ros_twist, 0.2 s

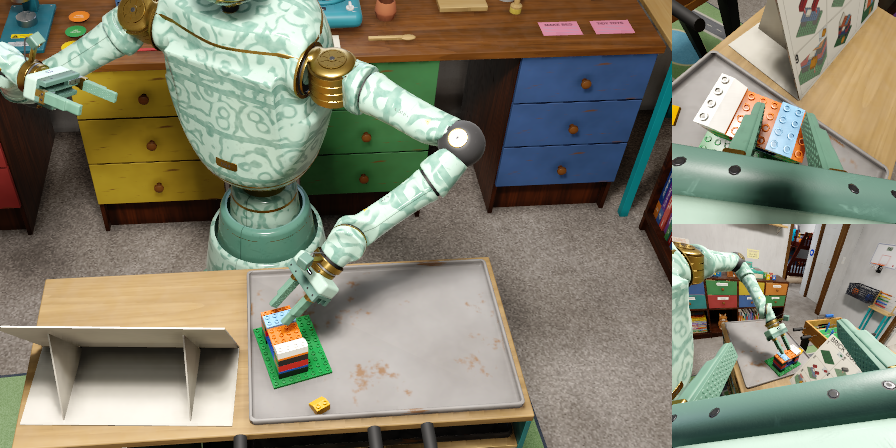R 416 -114 475, -7 99 -11, 91 11 39, 110. L 446 318 123, 62 -41 -67, -54 -84 1, 42. Base. Camera 1378 903 1490, -63 -31 -71, -47 88 2

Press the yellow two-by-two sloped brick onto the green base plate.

right_twist: {linear: {x: 0.000, y: 0.000, z: 0.000}, angular: {x: 0.00, y: 0.00, z: 0.00}}
right_gripper: {position: 0.110}
left_twist: {linear: {x: 0.031, y: 0.040, z: 0.035}, angular: {x: 0.09, y: 0.17, z: 0.65}}
left_gripper: {position: 0.042}
cmd_vel: {linear: {x: 0.000, y: 0.000}, angular: {z: 0.00}}
